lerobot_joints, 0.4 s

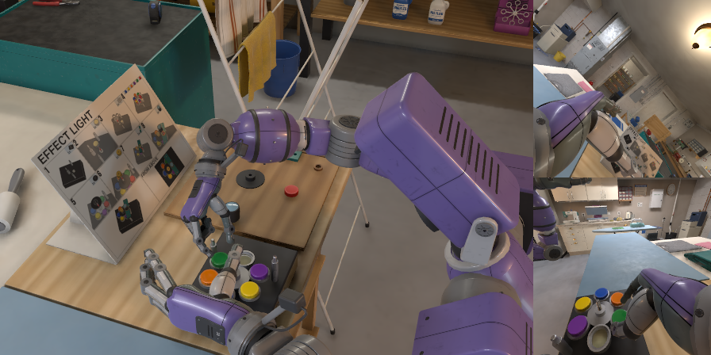R joints 122 23 -78 57 128 -79 -18, 572 -8 134, -51 25 -82, 45 89 -1, 24, tips 15 20 124, 15 74 125, 7 44 67, -10 41 60. L joints 80 47 19 126 72 -81 97, 482 253 404, 47 -88 -8, -88 -47 -4, 96, tips 15 12 123, 21 -106 124, 4 -106 125, -13 -107 122. Torso joints 327. Base. Camera 210 722 986, 26 -72 -64, -94 -33 -1
{"right_j1.pos": 122.3, "right_j2.pos": 23.2, "right_j3.pos": -78.0, "right_j4.pos": 57.3, "right_j5.pos": 127.7, "right_j6.pos": -79.4, "right_j7.pos": -18.1, "right_grip.pos": 25, "right_thumb_x.pos": 14.6, "right_thumb_y.pos": 20.3, "right_thumb_z.pos": 124.0, "right_index_x.pos": 14.9, "right_index_y.pos": 73.6, "right_index_z.pos": 125.2, "right_middle_x.pos": 6.7, "right_middle_y.pos": 44.0, "right_middle_z.pos": 67.1, "right_ring_x.pos": -10.1, "right_ring_y.pos": 41.2, "right_ring_z.pos": 60.2, "left_j1.pos": 79.7, "left_j2.pos": 47.4, "left_j3.pos": 18.9, "left_j4.pos": 126.1, "left_j5.pos": 72.0, "left_j6.pos": -81.2, "left_j7.pos": 96.8, "left_grip.pos": 100, "left_thumb_x.pos": 15.0, "left_thumb_y.pos": 12.0, "left_thumb_z.pos": 123.1, "left_index_x.pos": 21.1, "left_index_y.pos": -105.6, "left_index_z.pos": 124.2, "left_middle_x.pos": 4.0, "left_middle_y.pos": -106.2, "left_middle_z.pos": 125.3, "left_ring_x.pos": -12.6, "left_ring_y.pos": -106.9, "left_ring_z.pos": 121.5, "t1.pos": 326.9, "forward.pos": 0.0, "left.pos": 0.0, "turn_left.pos": 0.0}

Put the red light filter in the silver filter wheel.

{"right_j1.pos": 121.7, "right_j2.pos": 46.2, "right_j3.pos": -78.9, "right_j4.pos": 85.6, "right_j5.pos": 125.2, "right_j6.pos": -64.9, "right_j7.pos": -0.5, "right_grip.pos": 30, "right_thumb_x.pos": 14.7, "right_thumb_y.pos": 16.5, "right_thumb_z.pos": 124.0, "right_index_x.pos": 14.9, "right_index_y.pos": 77.2, "right_index_z.pos": 125.2, "right_middle_x.pos": 6.6, "right_middle_y.pos": 44.0, "right_middle_z.pos": 73.6, "right_ring_x.pos": -10.1, "right_ring_y.pos": 40.7, "right_ring_z.pos": 65.1, "left_j1.pos": 79.4, "left_j2.pos": 47.4, "left_j3.pos": 19.1, "left_j4.pos": 126.1, "left_j5.pos": 72.0, "left_j6.pos": -81.1, "left_j7.pos": 96.7, "left_grip.pos": 100, "left_thumb_x.pos": 15.0, "left_thumb_y.pos": 12.0, "left_thumb_z.pos": 123.1, "left_index_x.pos": 21.1, "left_index_y.pos": -105.6, "left_index_z.pos": 124.2, "left_middle_x.pos": 4.0, "left_middle_y.pos": -106.2, "left_middle_z.pos": 125.3, "left_ring_x.pos": -12.6, "left_ring_y.pos": -106.9, "left_ring_z.pos": 121.5, "t1.pos": 327.9, "forward.pos": 0.0, "left.pos": 0.1, "turn_left.pos": 0.0}
